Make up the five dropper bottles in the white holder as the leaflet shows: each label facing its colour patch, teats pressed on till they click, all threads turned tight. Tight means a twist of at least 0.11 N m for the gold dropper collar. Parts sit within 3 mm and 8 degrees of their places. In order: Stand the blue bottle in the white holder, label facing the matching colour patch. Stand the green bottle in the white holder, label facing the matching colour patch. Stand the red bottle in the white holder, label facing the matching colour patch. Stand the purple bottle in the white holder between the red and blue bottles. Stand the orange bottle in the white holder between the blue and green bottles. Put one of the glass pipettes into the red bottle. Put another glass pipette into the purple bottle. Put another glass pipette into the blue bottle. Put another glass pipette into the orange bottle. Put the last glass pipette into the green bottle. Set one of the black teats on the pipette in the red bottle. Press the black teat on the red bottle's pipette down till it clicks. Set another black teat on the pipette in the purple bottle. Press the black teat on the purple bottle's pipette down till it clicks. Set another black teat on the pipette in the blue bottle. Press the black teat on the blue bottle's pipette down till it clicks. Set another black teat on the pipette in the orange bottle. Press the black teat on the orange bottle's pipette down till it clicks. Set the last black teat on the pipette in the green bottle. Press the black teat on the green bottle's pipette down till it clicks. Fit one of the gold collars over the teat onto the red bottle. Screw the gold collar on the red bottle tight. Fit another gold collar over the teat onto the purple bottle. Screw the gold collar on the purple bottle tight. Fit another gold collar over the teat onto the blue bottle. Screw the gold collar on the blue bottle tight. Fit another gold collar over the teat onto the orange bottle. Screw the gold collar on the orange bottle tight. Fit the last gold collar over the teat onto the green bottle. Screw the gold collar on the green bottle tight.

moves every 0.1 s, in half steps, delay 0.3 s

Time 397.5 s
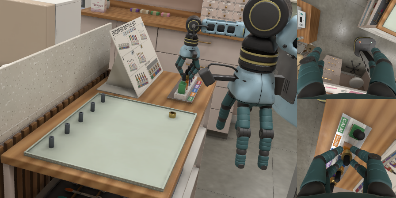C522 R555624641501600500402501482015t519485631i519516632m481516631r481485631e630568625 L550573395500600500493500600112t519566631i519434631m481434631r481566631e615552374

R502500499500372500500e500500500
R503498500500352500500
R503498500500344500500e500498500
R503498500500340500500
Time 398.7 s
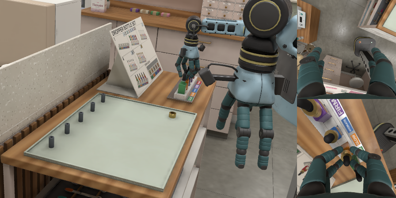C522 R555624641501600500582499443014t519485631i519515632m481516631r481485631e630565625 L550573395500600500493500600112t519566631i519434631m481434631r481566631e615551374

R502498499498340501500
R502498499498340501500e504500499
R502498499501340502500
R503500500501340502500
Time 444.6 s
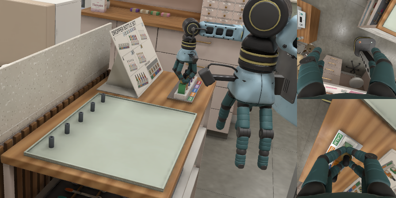C522 R551625627500600500405500469000t519493630i519506629m481508630r481493630e628571625 L550573395500600500493500600112t519566631i519434631m481434631r481566631e615551374

R503500500500502500500m500504500r500495500
Rm500499500r500501500
hold
hold
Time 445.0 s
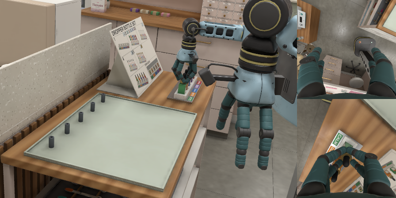C522 R551625627500600500405500469000t519494630i519506630m481519631r481480632e628571625 L550573395500600500493500600112t519566631i519434631m481434631r481566631e615551374

hold
hold
R502492499498450501500
R503484497498400501500e503496500
R506476498500362500500e503496500
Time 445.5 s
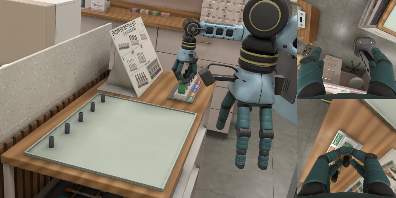C522 R551625627501600500405501470000t519494630i519506630m481516631r481484631e628571625 L550573395500600500493500600112t519566631i519434631m481434631r481566631e615551374

R507474499500346500500e503498500
R514480501500342500500e509498498
R520490504500340500500e520498496
R521496511500340500500e517498495
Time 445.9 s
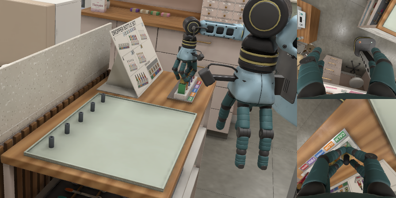C522 R552622627500600500432500426000t519494630i519506630m481516631r481484631e628570625 L550573395500600500493500600112t519566631i519434631m481434631r481566631e615551374

R519498518500338500500e517500495
R508498522500338500500e507496499
R497498521500338500500e497494503
R488500516501338502500e484488506
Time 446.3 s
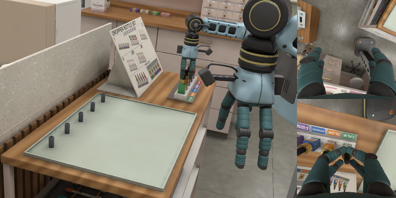C522 R554621628500600500515500401000t519494630i519506630m481516631r481484631e631570624 L550573395500600500493500600112t519566631i519434631m481434631r481566631e615551374

R481500511501340502500e480488507
R478500506501340502500e480488507
R479498503500348500500e477492507
R484498500500388500500e486494505
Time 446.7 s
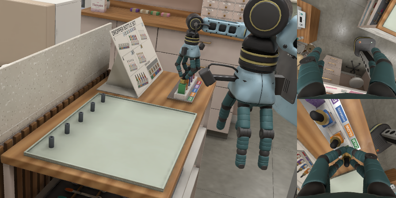C522 R553621631500600500587500450000t519494630i519506630m481516631r481484631e629569625 L550573395500600500493500600112t519566631i519434631m481434631r481566631e615551374

hold
R499498498501474502500
hold
hold
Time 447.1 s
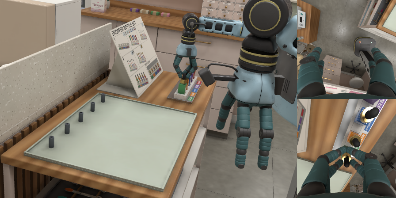C522 R550621632501600500598500519000t519494630i519506630m481516631r481484631e626568626 L550573395500600500493500600112t519566631i519434631m481434631r481566631e615551374

hold
Rt500499500i500500501m500497500r500503500
R503500500
hold
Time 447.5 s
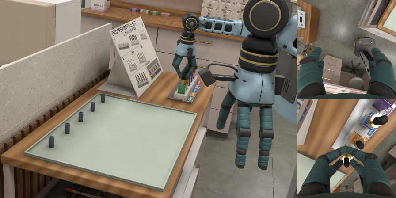C522 R550621632500600500595500530000t519493630i519507630m481515631r481485631e626567626 L550573395500600500493500600112t519566631i519434631m481434631r481566631e615551374

Rt500501500m500497500r500503500
Rm500496499r500504499
Rm500495499r500506498
Rm500494498r500507497
Rm500493497r500508496
Rr500508496
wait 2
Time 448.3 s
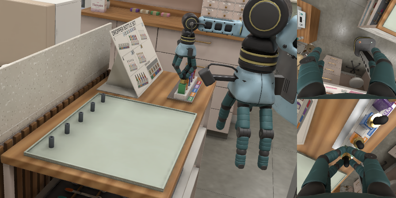C522 R550621632500600500595500530000t519493631i519507631m481513632r481487631e626567626 L550573395500600500493500600112t519566631i519434631m481434631r481566631e615551374

hold
R503506500
R503514500500506500500
R508518501500542500500
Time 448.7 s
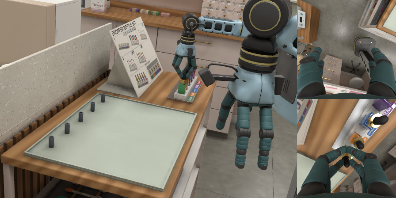C522 R550621632500600500595500530000t519493631i519507631m481513631r481487631e626567626 L550573395500600500493500600112t519566631i519434631m481434631r481566631e615551374

R517522501500584500500
R521522500500616500500m500499501r500500502e519510494
R523522499500632500500e520514493
R523522496500638500500m500499502r500504502e517514493
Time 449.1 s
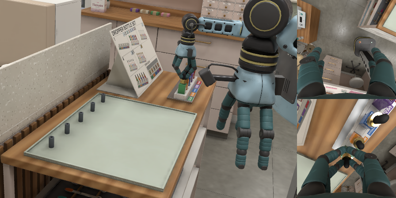C522 R550622631500600500598500519000t519493631i519507631m481513631r481487630e627567626 L550573395500600500493500600112t519566631i519434631m481434631r481566631e615551374

R522522492500640497500m500499503r500505502e520512493
R519522489500640497500r500507501e516508494
R517524485499640496500m500500502e512508495
R511524482499640496500r500508499e507508496
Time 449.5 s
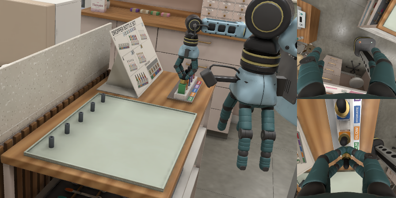C522 R554622631498600500587501450000t519493631i519507631m481512631r481487631e630569625 L550573395500600500493500600112t519566631i519434631m481434631r481566631e615551374

R508524482499640496500m500501500r500509498e503508497
R505524482498640494500e497506500
R503524479498640494500e493508501
R500522479495642494500m500497497r500499499e487504503
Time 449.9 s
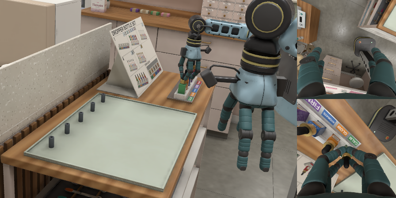C522 R555622628497600501527501404000t519493631i519507631m481514633r481488632e633571624 L550573394500600500493500600112t519566631i519434631m481434631r481566631e615551374

R498520480495634494500m500495496r500498499e486502505
R500508484495598494500m500493496r500497500e486500505
R502496490496556495500m500491496r500497501
R503492495m500491498r500498503
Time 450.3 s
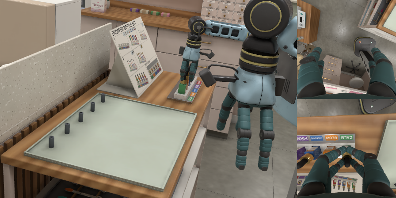C522 R555622625498600502452501412000t519493631i519507631m481515632r481488630e632572624 L550573395500600500493500600112t519566631i519434631m481434631r481566631e615552374

Rm500493499r500502502
hold
hold
hold
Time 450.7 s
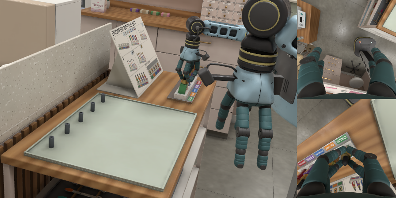C522 R554622624500600501427501432000t519493631i519507631m481509629r481486631e631572624 L549573396500600500493500600112t519566631i519434631m481434631r481566631e615552374

hold
Rt500483500i500510500m500509499r500489500
Rm500508498r500490499
Ri500510500
